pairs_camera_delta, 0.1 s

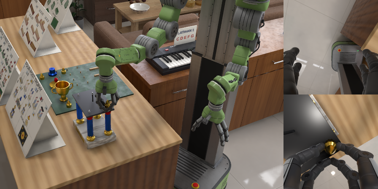R -158 54 1618, -3 81 59, 100 8 -5, 19, tips 19 -18 146, 18 18 146, -18 4 146, -18 -5 146. L 303 175 1589, -4 81 58, -78 -39 49, 126, tips 18 74 147, 18 -74 147, -18 -74 147, -18 74 147. Base. Camera 1956, 4 -82 -58

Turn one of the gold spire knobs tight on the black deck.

R: position x=-9 y=-3 z=+1 rotation rx=-1.1 ry=+21.3 rz=+15.7 grip=-15 thumb thumb_x=+0 thumb_y=+24 thumb_z=-12 index index_x=+0 index_y=-36 index_z=-21 middle middle_x=+0 middle_y=-37 middle_z=-27 ring ring_x=+0 ring_y=+37 ring_z=-26 | L: position x=+0 y=+0 z=+0 | base forward=+0 left=+0 turn_left=+0.0
